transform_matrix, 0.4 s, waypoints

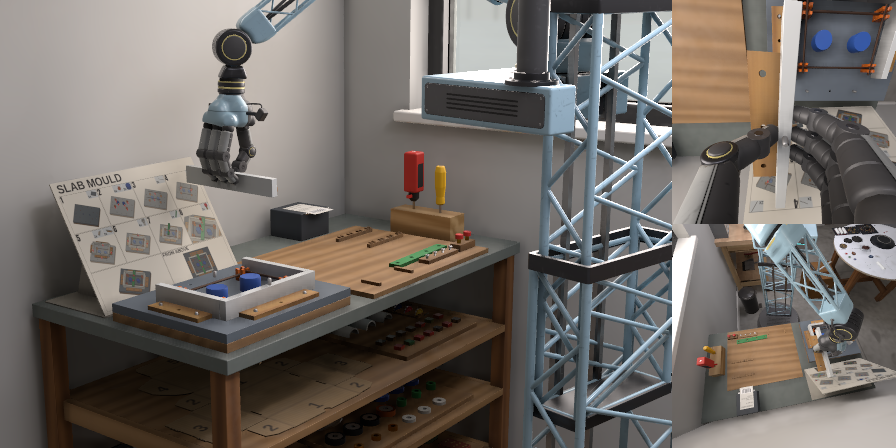R 717 291 1118, -1 6 -100, -17 98 6, 10, tips 0 -17 175, 30 16 177, 0 16 177, -30 16 177. Base. Camera -1216 1608 1543, 75 -63 -23, -64 -76 -1
matrix: -0.985 -0.172 -0.012 0.717 -0.172 0.983 0.063 0.291 0.001 0.064 -0.998 1.118; gripper: 0.010; thumb: 0.000 -0.017 0.175; index: 0.030 0.016 0.177; middle: 0.000 0.016 0.177; ring: -0.030 0.016 0.177
base: 0.000 0.000 0.000

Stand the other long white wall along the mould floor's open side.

matrix: -0.808 -0.588 -0.037 0.695 -0.589 0.806 0.051 0.331 0.000 0.063 -0.998 1.118; gripper: 0.000; thumb: 0.000 0.009 0.161; index: 0.030 0.002 0.171; middle: 0.000 0.001 0.171; ring: -0.030 0.002 0.172
